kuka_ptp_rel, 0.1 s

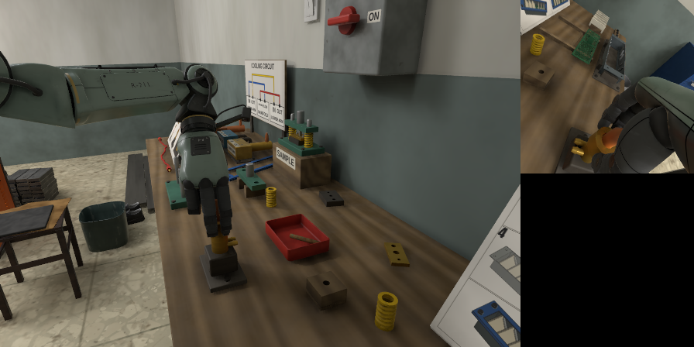R joints -45 24 65 -31 -110 124, 501 262 113, 2 0 -100, 11 -99 0, 32, tips 18 30 148, 31 81 150, 8 81 149, -13 52 68. Torso joints 827. Camera 562 -252 396, 4 93 -35, 100 -5 -3

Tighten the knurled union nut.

PTP_REL {A1 0.66, A2 1.69, A3 -2.89, A4 2.40, A5 -0.86, A6 5.38}
GRIP(17.6)
